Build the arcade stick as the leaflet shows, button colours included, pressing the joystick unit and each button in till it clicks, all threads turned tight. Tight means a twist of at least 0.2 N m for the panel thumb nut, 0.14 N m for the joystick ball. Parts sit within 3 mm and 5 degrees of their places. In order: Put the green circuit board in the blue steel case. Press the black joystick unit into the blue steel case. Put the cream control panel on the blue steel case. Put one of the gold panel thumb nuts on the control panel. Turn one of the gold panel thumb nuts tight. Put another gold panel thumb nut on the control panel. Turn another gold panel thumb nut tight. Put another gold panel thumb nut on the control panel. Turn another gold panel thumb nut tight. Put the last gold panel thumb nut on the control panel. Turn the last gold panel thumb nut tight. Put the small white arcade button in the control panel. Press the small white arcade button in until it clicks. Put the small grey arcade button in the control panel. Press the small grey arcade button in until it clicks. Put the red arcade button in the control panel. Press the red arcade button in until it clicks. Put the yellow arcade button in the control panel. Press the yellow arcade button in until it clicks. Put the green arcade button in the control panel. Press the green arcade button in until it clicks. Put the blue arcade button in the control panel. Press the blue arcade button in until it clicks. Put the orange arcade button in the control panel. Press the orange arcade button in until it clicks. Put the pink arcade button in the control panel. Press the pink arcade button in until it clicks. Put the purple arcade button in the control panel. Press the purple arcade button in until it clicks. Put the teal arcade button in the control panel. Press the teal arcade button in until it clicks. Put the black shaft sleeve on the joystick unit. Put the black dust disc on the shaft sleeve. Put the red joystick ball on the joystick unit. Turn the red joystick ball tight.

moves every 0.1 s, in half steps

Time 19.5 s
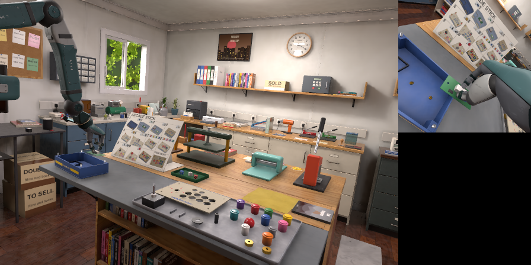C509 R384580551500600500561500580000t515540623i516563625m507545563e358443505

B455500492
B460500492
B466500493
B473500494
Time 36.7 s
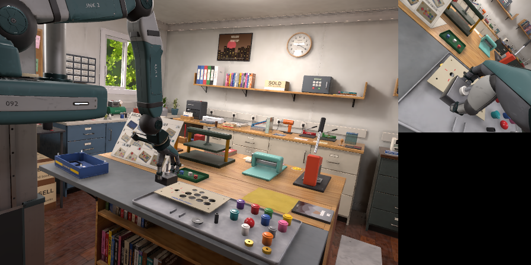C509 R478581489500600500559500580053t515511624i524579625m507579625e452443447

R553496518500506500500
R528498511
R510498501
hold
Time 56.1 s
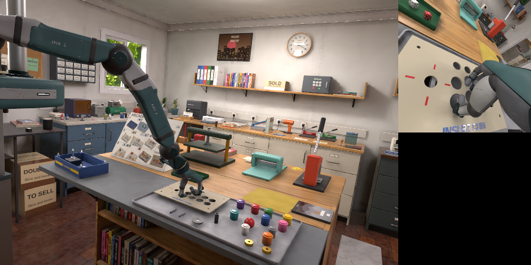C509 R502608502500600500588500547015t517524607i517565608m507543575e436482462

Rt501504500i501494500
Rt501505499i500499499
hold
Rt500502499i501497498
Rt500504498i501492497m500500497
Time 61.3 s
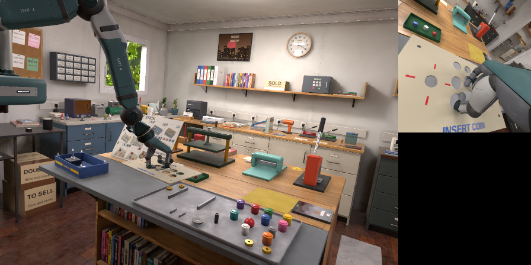C509 R468577489500600500593500538010t518529607i518562609m507545563e411443461

B443501491
B439501490
B435501489
B432501489
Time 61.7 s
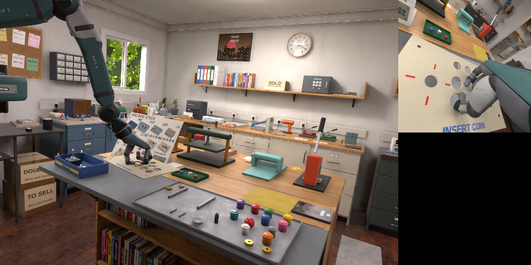C509 R449577494500600500594500535010t518529607i518562609m507545563e389443470

B430501489
B429501488
B427501488
B427501488
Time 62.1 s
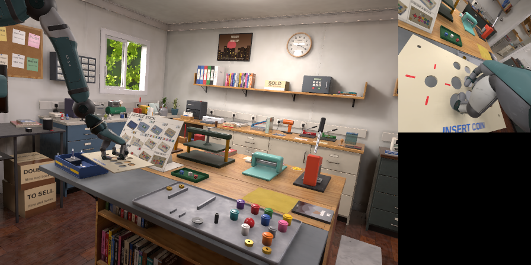C509 R421577504500600500595500531010t518529607i518562609m507545563e362443481

B427501488
B427501488
B430501488
B432501488
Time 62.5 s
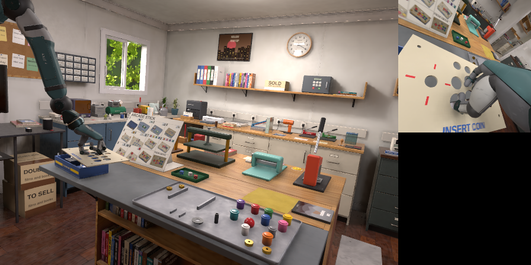C509 R395577514500600500596500528010t518529607i518562609m507545563e335443493

B435501489
B438500490
B442500491
B446500490
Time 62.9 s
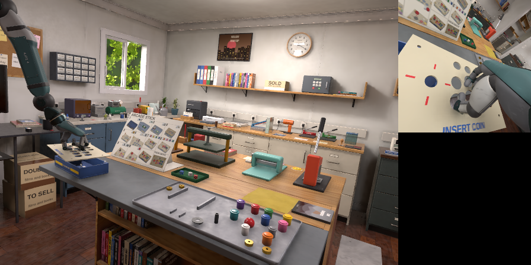C509 R373577524500600500597500525010t518529607i518562609m507545563e313443505

B452500490
B458500492
B463500493
B469500494
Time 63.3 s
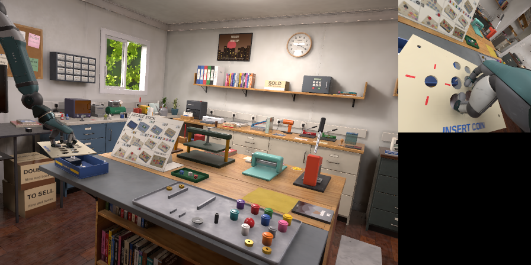C509 R358577531500600500597500522010t518529607i518562609m507545563e297443513

B476500495
B483500497
B490500498
hold
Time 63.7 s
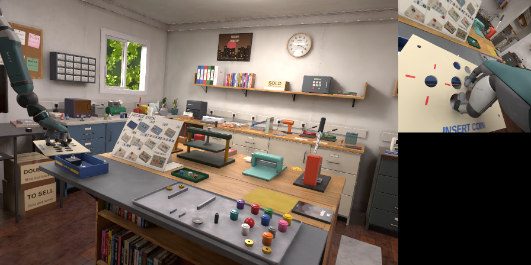C509 R351577534500600500598500521010t518529607i518562609m507545563e291443517

hold
R501500502
R506500521500496500500
R514502544500492500500
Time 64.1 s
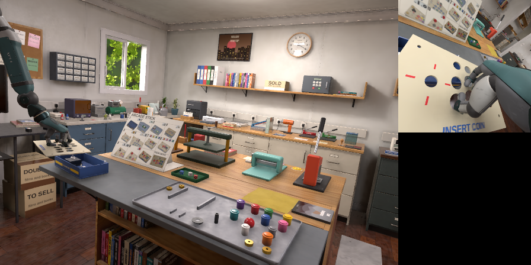C509 R352577536500600500597500522010t518529607i518562609m507545563e291444518

R525506568498486499500
R530510586498484499500
R531510591500484500500
R529510586500486500500
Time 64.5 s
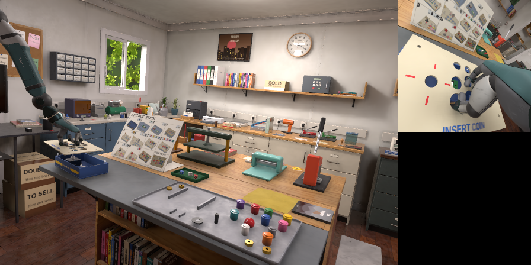C509 R358580552499600499594501533010t518529607i518562609m507545563e291450526

R522516567501488498500
R515526546501492498500
R507534525
R502540509
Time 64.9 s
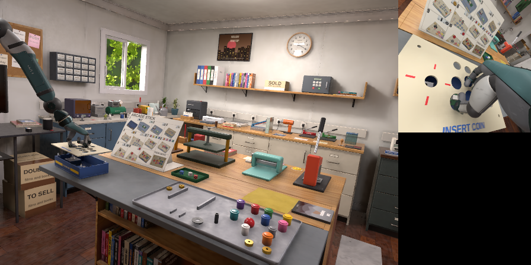C509 R362585563500600498592501539010t518529607i518562609m507545563e292459531

R499540502
R498538501
R499522502
R500506500
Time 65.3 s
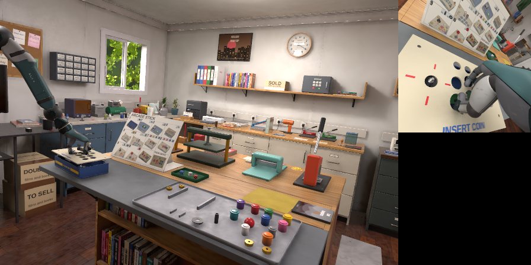C509 R362593563500600499592501539010t518529607i518562609m507545563e293466532

hold
hold
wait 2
R498500501
R498504501
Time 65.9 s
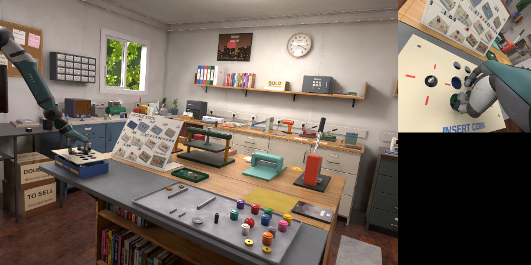C509 R362593563500600499592500539010t518529607i518562609m507545563e293466532

R498506501
R500504500
R500504500
R500504500
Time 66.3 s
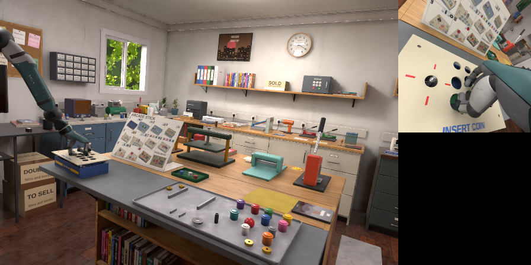C509 R362595563500600499592500539010t518529607i518562609m507545563e293467532

R498504499
R498504499
R500504500
hold
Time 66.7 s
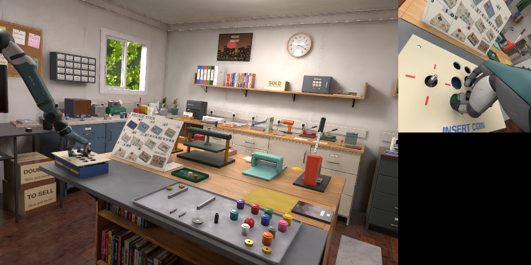C509 R362596563500600499592500539010t518529607i518562609m507545563e293469532

R500500500
hold
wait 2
R500500500t500514492i503484492
R500506500t501520488i504478487
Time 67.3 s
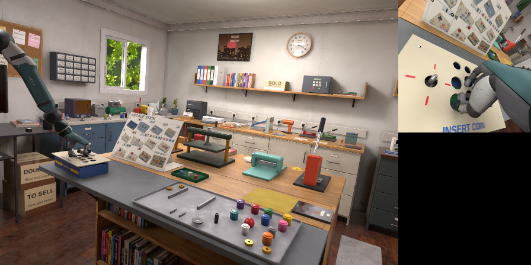C509 R362596563500600499592500539010t518529607i518562609m507545563e293469532

R500508500t502521488i505478487
R500508500t502522487i505477486
R498508499t501521488i504478487
R498508499t501515492i503483491
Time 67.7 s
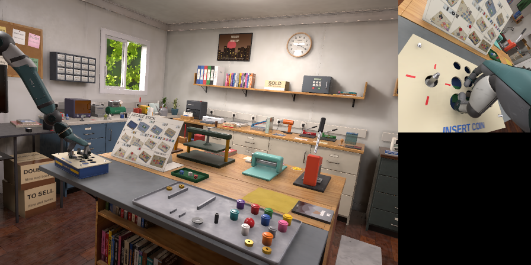C509 R362598563500600499592500539009t517529607i518562609m507545563e293471532

Rt500505498i501494498
Rt499499500i499501500
Rt497497500i497503500
R499502502t498494500i499505500
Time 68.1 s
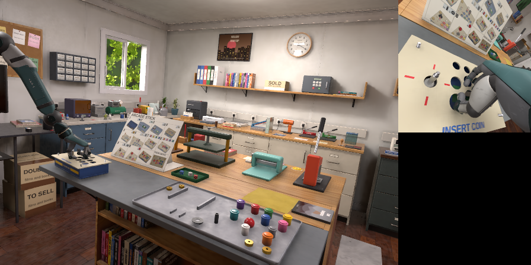C509 R362598563500600499592500538011t518528607i518563609m507545563e293471532

Rt497488500i497515499m500499505
R498500501t497486500i497516498m500500506
Rt497488499i498509498m500500506
Rt498492498i500501499m500500506
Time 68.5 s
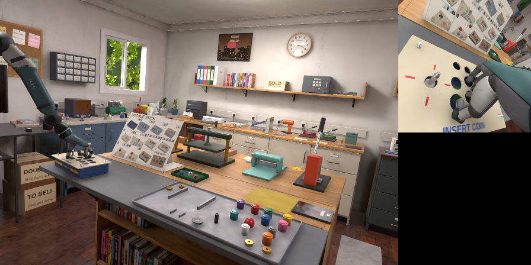C509 R362598564500600499592500539031t515515607i516578608m507544569e293471532

Rt499495498i500497500m500499505
Rt500497497
Rt501498497i500499500
Rt501499497
Rt501499497
R500500500t501499497
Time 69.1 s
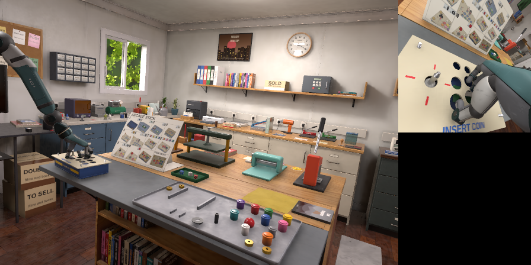C509 R362598563500600499592501539029t515515607i516576607m507543574e293471532

Rt501499497
R500494500
R500478500t501502499
R500458500t500502499
R500440500t500502500
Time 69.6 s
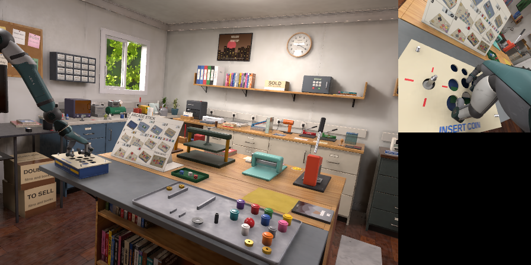C509 R362594563500600499592500539027t516517606i516576607m507543574e293467532

R500430500
R500436500
R500452500
R500474500
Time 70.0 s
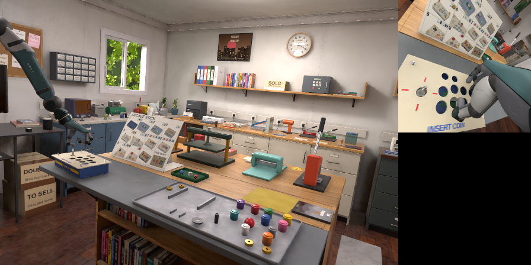C509 R362581563500600499592500539026t516518607i516576607m507543574e291455531

hold
hold
hold
Rt501498504i499503506
Rt501491512i498512514
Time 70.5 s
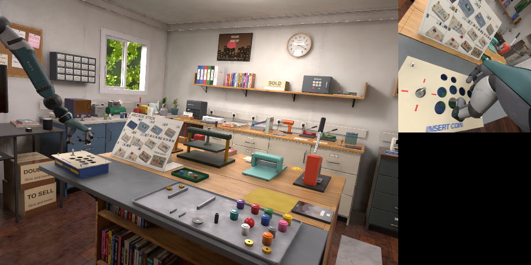C509 R362580563500600499592500539026t516518607i516576608m507543574e291454531

Rt502481516i499523516
Rt497475512i500525509
Rt499480505
Ri501506499
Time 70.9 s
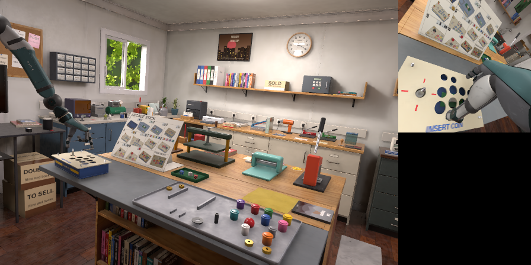C509 R362580563500600499592500539062t516496624i514603624m507543574e291454531

Rt500495499
hold
hold
R494488492t500505501i500495502
